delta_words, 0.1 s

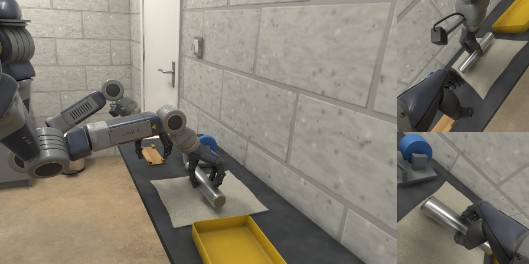R 36 438 830, -1 100 0, 92 1 40, 35, tips 15 20 125, 21 70 126, 4 71 126, -12 72 122, -28 69 109. L -127 399 926, 5 100 0, -100 5 -2, 62, tips 15 -8 124, 21 -85 125, 4 -86 125, -12 -86 121, -27 -89 109. Base. Camera 483, 1 32 95, 100 -5 0

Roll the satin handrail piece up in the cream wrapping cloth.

R left 2 down 13 away 1 close 15t499526493i499485496m500493498r500498499l500498499 L right 0 tipaway 0 open 1t500500500i500500500m500500500r500500500l500500500
